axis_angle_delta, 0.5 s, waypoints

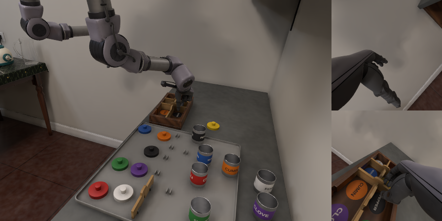R 458 -198 41, 2 6 -100, 85 52 5, 19, tips 15 29 124, 22 64 125, 5 63 125, -12 42 61, -27 38 56. L 454 349 131, 1 45 -89, -96 -25 -14, 96, tips 15 12 123, 26 -105 124, 5 -106 125, -16 -106 122, -40 -102 103. Base. Camera -246 -786 503, 64 61 -47, 71 -70 5

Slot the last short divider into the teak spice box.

right position: -1.7 -1.1 3.6; rotation: -0.07 0.10 0.99 3.4; gripper: 2.1; thumb: 0.0 -0.1 0.0; index: 0.0 0.1 0.0; middle: 0.0 0.2 0.0; ring: 0.0 -0.1 0.5; little: 0.1 0.0 0.2
left position: 0.0 0.0 0.0
base: 0.0 0.0 0.0
